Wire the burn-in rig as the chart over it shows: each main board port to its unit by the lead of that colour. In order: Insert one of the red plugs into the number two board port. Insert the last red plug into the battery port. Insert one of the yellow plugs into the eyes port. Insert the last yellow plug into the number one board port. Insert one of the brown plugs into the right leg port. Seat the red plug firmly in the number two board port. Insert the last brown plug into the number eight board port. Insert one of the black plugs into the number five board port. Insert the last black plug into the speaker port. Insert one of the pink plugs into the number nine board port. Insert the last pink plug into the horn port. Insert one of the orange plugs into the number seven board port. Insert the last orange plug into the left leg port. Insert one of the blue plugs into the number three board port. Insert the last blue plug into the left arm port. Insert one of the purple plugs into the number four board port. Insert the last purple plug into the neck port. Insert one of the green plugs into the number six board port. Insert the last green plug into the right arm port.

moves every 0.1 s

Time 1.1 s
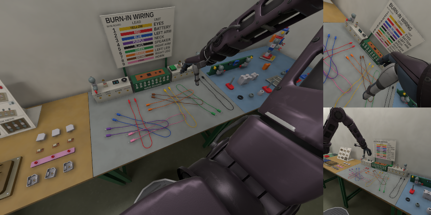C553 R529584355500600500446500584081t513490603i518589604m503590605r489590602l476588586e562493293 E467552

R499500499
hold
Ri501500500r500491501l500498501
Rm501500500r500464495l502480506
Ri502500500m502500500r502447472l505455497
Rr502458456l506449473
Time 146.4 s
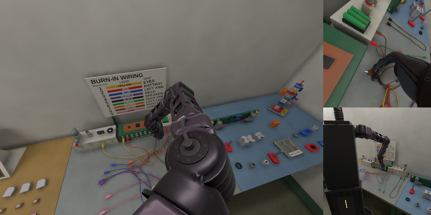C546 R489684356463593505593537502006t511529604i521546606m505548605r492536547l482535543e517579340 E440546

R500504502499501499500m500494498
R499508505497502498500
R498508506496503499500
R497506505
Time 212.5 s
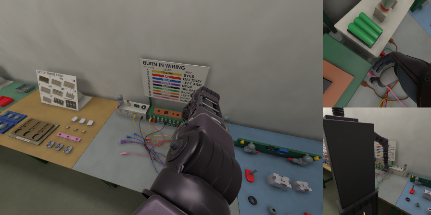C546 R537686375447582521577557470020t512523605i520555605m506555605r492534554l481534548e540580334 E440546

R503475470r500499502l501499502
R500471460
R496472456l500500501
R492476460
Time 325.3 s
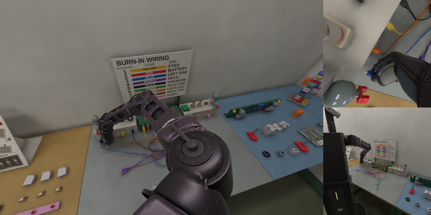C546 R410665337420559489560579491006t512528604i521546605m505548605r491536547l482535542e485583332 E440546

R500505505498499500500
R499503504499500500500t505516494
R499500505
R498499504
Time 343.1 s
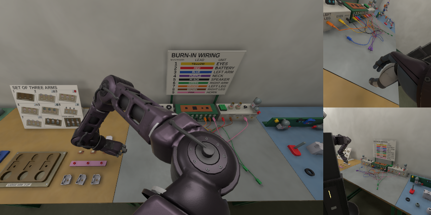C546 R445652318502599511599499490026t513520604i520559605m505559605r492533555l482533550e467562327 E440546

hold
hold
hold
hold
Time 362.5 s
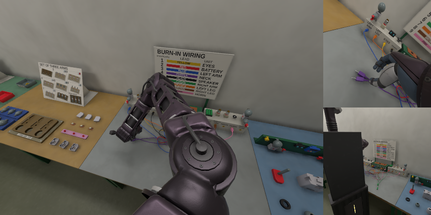C546 R456662348490599503527500596025t513520604i520558605m505558605r492534555l482533550e496570340 E440546

R477523515500499500500m500501500
R480527512
R485528509e488525488
R492523505
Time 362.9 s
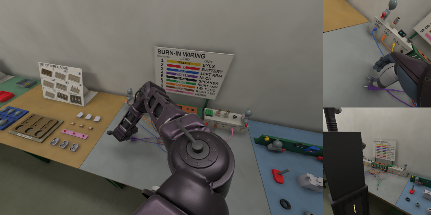C546 R448672353490599502526500597026t513520604i520558605m505559605r492534555l482533550e489577336 E440546

R497516501
R500507491
R502502485
R506501490
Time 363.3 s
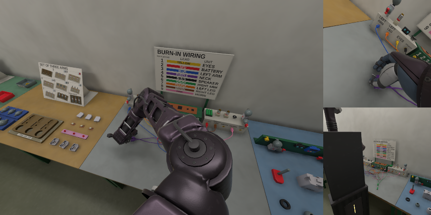C546 R447677352490599503526500597026t513520604i520558605m505559605r492534555l482533550e488581334 E440546

R510501501
R512500503
R512500499
R509500494
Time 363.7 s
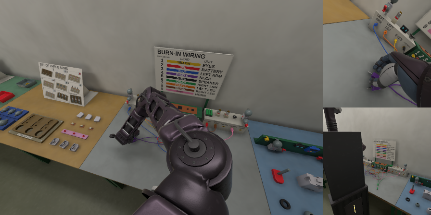C546 R451677352490599503526500597025t513520604i520558605m505557605r492534555l482533550e491581335 E440546

R507500493
R505500495m500501501
Rm500501501
hold
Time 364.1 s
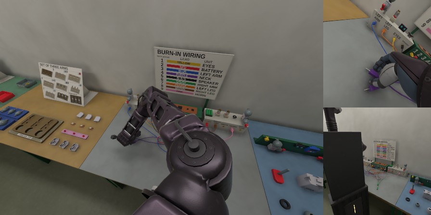C546 R453677350490599503526500597026t513520604i520558605m505558605r492534555l482533550e492581336 E440546

R501501499
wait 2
Rt500505500i500495500m500496501
Rm500495500
Rt500505500i500494500
Rt500504500i500494500m500494500
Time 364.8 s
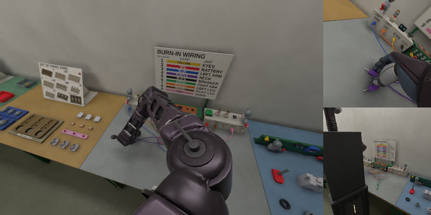C546 R453677350490599503526500597017t513525604i520553606m506555605r492534555l482533550e492581336 E440546

Rt500504500i500494500
Rt500504500i500494500m500495500
Rt500501500i500497500m499495500
Rt500499500i500499499m499495500
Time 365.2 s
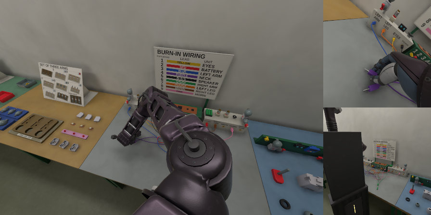C546 R453677350490599503526500597010t513527605i520548606m506550605r492534555l482533550e492581336 E440546

Rt500506498i499495498m500499499
Rt501514496i499493498m500498499r500500498l500500499
Rt502520493i498490497m500495497l500500498
Rt502520493i498490496m499493497r500500498
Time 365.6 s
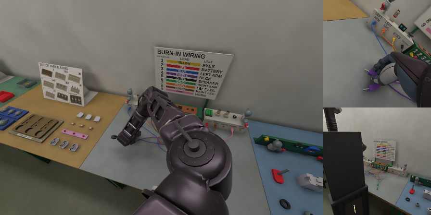C546 R453677350490599503526500597007t512528604i520547606m505549605r492534554l482533549e492581336 E440546

Ri498489496r500500498l500500498
Rr500500498l501500498
R500500499r500500498
Rr500500498l500500498
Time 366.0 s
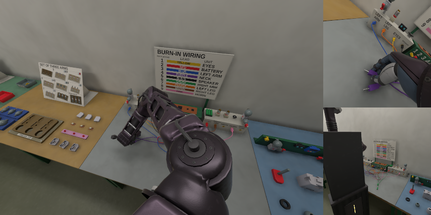C546 R453677350490599503526500597006t512529604i521547606m505549605r492534551l483533547e492581336 E440546

hold
Rt503518493r500500498l500500498
R500498499
R500492499r500501498l500501498
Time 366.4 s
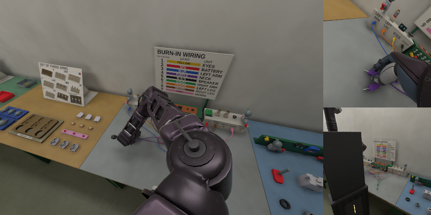C546 R453677350490599503526500597006t512529604i521547606m505549605r492534549l482533544e492581336 E440546

R500481500t503514495i497491496m500494497
R500460500t503512496m500495498
R500445499r499501499l500501499
R500444499t503514495
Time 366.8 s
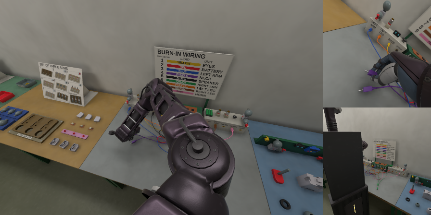C546 R453664350490599503526500597007t512529604i521547606m505549605r492535548l482535543e497572340 E440546

R500456499t503516494i497490496m500493497
R500475499t504518494i497489496
Rt504518493m500492496
Rt504514495i497490496m500494497
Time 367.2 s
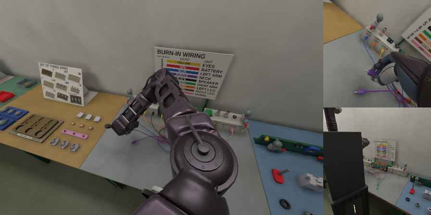C546 R453652350490599503526500597006t512529604i521547606m505549605r491536547l482535542e501566342 E440546

Rt503512496m500495498
R500499499499500500500
R505499500496504501500t503513496i497491497
R513499501491511503500e514495503
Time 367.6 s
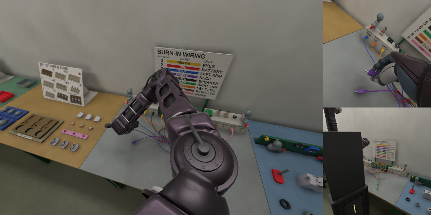C546 R454652350490599501527502596007t512529604i521547606m505549605r491536547l482535542e502565342 E440546

R522500502485519505500e525494504
R530499503482524507500e536493504
R534499503482528509500
R536499502484529510500i498491496
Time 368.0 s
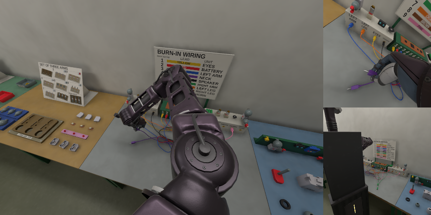C546 R462652351480597486549522584007t512529604i520547606m505549605r491536547l482535542e514563343 E440546

R537500502486531510500
R539500501489532510500
R540500501492533508500
R541500500495534506500
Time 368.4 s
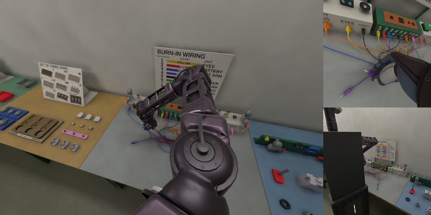C546 R478652352458589484576544547007t512529604i520547606m505549605r491536547l482535542e531562341 E440546

R541500500497535503500
R541501499499535501500
R541503500500534496500
R542506500499533492500
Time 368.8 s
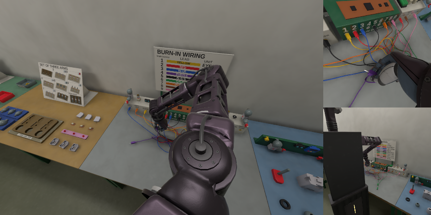C546 R494652352453588503588547507007t512529604i520547606m505549605r491536547l482535542e543561338 E440546

R542511501498532487500t504516494i497490496m500494497
R542516502496530482500t504517494i497489496m500493497
R537521507495524481500
R529523513494517483500t503517494m500494497
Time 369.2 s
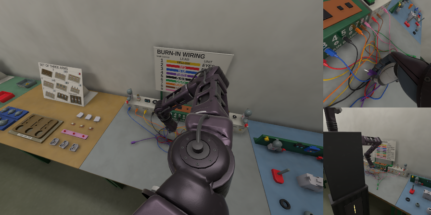C546 R511659354476596514591527468007t513529604i519547606m505548605r491536547l482535542e541562338 E440546

R518518512496509489500t503518493i498488495m500494497
R508508506
hold
Rt501513496i499491497m500496499
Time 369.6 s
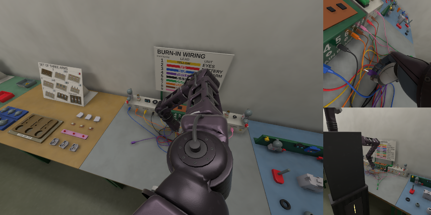C546 R516663357486598512590517460006t513529604i519547606m505548605r491536547l482535542e536565339 E440546

hold
Ri499490496m500496498
Ri498490496
hold
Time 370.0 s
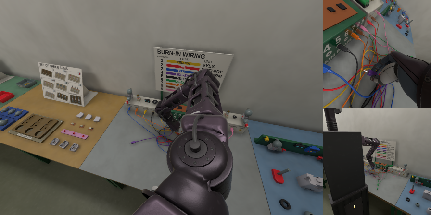C546 R516663357486598512590517460007t512528605i521546606m506549605r491536547l482535542e536565339 E440546

hold
hold
hold
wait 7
Rt503514496
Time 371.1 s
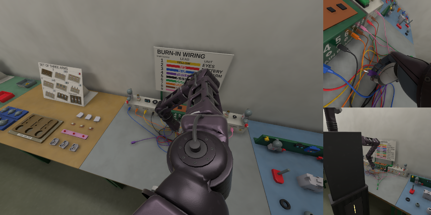C546 R516663357486598512590517460007t512528605i520546606m506549605r491536547l482535542e536565340 E440546

hold
hold
hold
hold
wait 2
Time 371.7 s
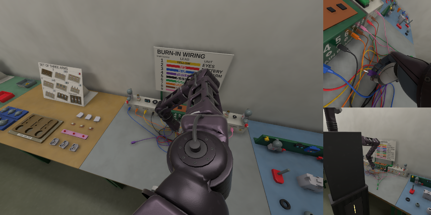C546 R516663357486598512590517460007t512528605i520547606m506549605r491536547l482535542e536565340 E440546

R503500513499501500500e494500502
R506500526499502500500e489500503
R507500535499503500500e486504503
R507500534t504516494m499495497
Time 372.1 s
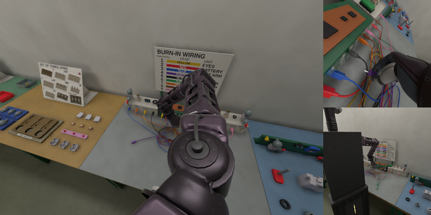C546 R519664367486599510589517458007t512528605i520547606m506549605r491536547l482535542e533565340 E440546

R507500529499501500500t504517493i498490496m499494497
R505499522500501500500t504519492i497489495m500493497
R503499512t503518493i497488495m500493497
hold
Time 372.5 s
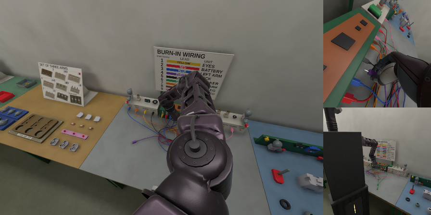C546 R521664375486599510588517456006t513529604i520547606m505549605r491536547l482535542e529568341 E440546

Rt502512496i498490496m500496498
hold
hold
R500503502
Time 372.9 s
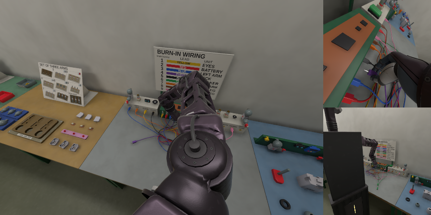C546 R521664375486599510588517457007t513529604i520547606m506549604r491536547l482535542e529568341 E440546

R501507505
R501508506
R501506504
R501503504501501500500
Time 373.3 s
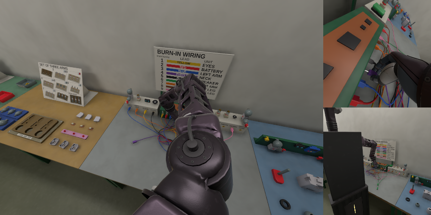C546 R521667377486599510588517456007t513529604i520547606m506549604r491536547l482535542e526571341 E440546

R502501504
R501499504
R501499504
R501499504
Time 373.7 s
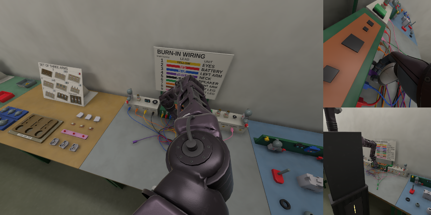C546 R522667379486598511588517456007t513529604i520547606m506549604r491536547l482535542e525572341 E440546

R501499503
R500499504t502515495m499495498
R500499504t503517494i498489496m499494498
Rt503518493i498488495m499493497
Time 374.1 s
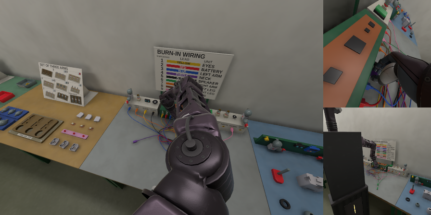C546 R522667381487599511588517456006t512529604i520548606m505549605r491536547l482535542e524573341 E440546

hold
hold
hold
R499499499t504521492i497485494m500491496
Rt506532483i495479490m500485492l500500501
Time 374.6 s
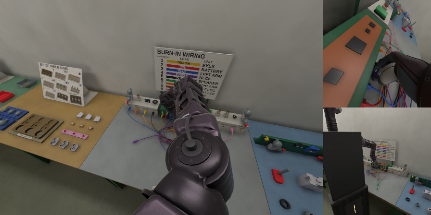C546 R522667381487599511588517456006t512529604i520547606m505549605r491536547l482535542e524573341 E440546

R499499500t506537477i494476487m499483490
R500499502t506539476i494478489m501483490
R500499504
R500499507i494477488m500482489l501500500
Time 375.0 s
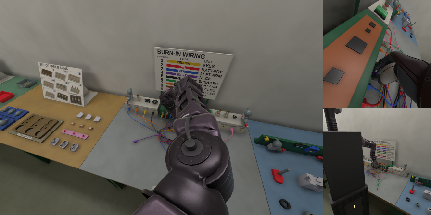C546 R522667381486599510588517456005t512531604i520548606m504548605r491536547l481535543e523574341 E440546

R500500509
R500501510
R499499510
R498498508
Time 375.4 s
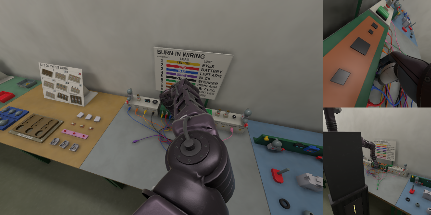C546 R522667384487599510588516456004t512532604i521548606m503548605r491536547l482535543e521576341 E440546

R499497507
R501497507
R502499507
R502500507
